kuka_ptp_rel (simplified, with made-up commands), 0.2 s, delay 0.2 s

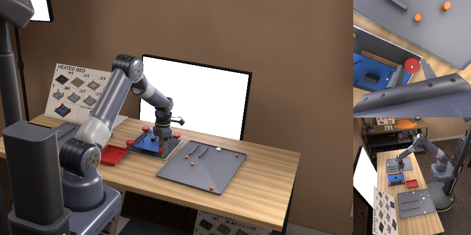R joints 10 53 74 0 53 39, 575 -86 48, 0 0 -100, -74 -67 0, 48. Torso joints 499. Base. Camera -966 -744 976, 85 33 -42, 37 -93 3

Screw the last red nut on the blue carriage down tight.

PTP_REL {A1 0.00, A2 -0.11, A3 0.12, A4 -0.07, A5 -0.13, A6 -23.33}
